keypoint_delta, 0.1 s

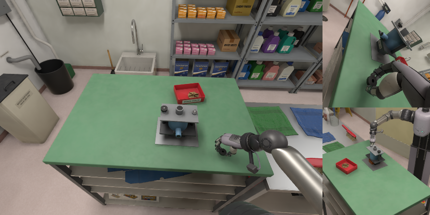R 245 585 292, 0 100 0, -73 0 69, 20, tips 13 21 104, 20 55 105, 6 53 105, -8 35 49. Base. Head -22 48. Camera 619, 0 74 67, 100 0 0

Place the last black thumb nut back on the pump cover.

R491445509492500514508500486t501512497i499495498m499494498r500500499 B500500500
